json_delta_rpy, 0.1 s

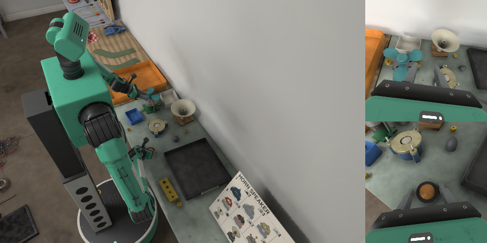R 313 4 821, 57 45 -69, 61 -79 -1, 67. L 423 288 996, 74 -13 -66, -12 -99 6, 44. Base. Camera 32 -954 2183, 31 59 -75, 88 -47 0

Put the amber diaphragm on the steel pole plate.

{"right": {"position": {"x": -0.1, "y": -0.9, "z": -0.4}, "rotation": {"roll": -0.2, "pitch": 0.1, "yaw": 0.0}, "grip": 0.59}}
